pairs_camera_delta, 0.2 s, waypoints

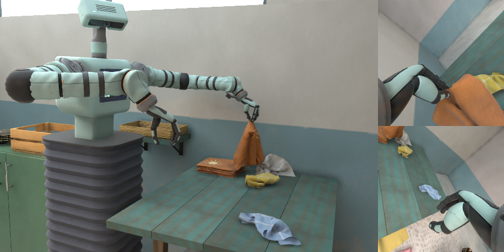R -74 48 1065, -2 99 16, 99 1 11, 31, tips 13 17 104, 18 61 105, 4 61 105. L 308 -29 1707, 5 99 12, -91 0 40, 0, tips 12 -28 104, 18 -39 104, 3 -39 106. Base. Camera 1324, 3 -99 -16

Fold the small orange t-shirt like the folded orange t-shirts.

R: position x=+0 y=+1 z=-1 rotation rx=+0.3 ry=-0.5 rz=-0.1 grip=+1 thumb thumb_x=+0 thumb_y=+0 thumb_z=+0 index index_x=+0 index_y=+0 index_z=+0 middle middle_x=+0 middle_y=+0 middle_z=+1 | L: position x=-4 y=+9 z=-61 rotation rx=+0.0 ry=+0.4 rz=+0.0 thumb thumb_x=+6 thumb_y=-39 thumb_z=-22 index index_x=-4 index_y=+25 index_z=-16 middle middle_x=+2 middle_y=+14 middle_z=-9 | base forward=+0 left=+0 turn_left=+0.0
